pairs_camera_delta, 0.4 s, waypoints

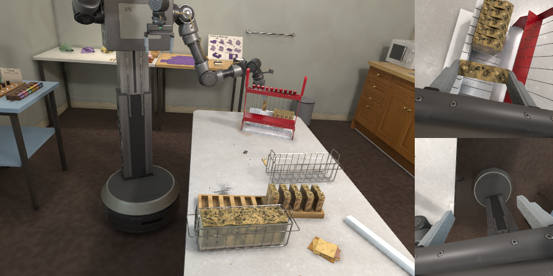R -234 -430 1403, -7 89 44, -90 13 -41, 110. L 365 -262 1803, 40 87 31, -23 42 -88, 78. Base. Camera 750, 7 -89 -44

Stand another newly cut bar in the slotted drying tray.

R: position x=+0 y=+0 z=+0 rotation rx=+0.0 ry=+0.0 rz=-0.1 | L: position x=-142 y=-16 z=+12 rotation rx=+1.5 ry=-20.7 rz=-9.3 grip=-12 | base forward=+0 left=+0 turn_left=+0.0
